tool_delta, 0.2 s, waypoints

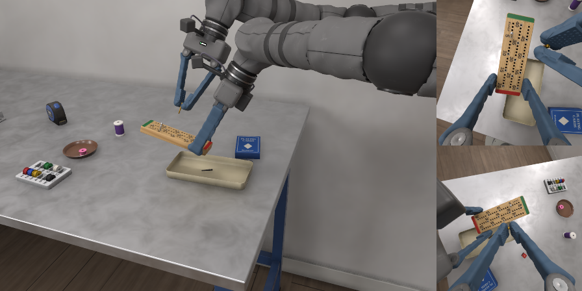R -90 344 794, -42 84 -35, -84 -22 49, 3. L -49 410 730, -50 87 -3, 24 17 95, 54. Camera 523, -1 50 87, 100 3 0

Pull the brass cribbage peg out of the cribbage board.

R488489520502500498497 L486473529494486489491
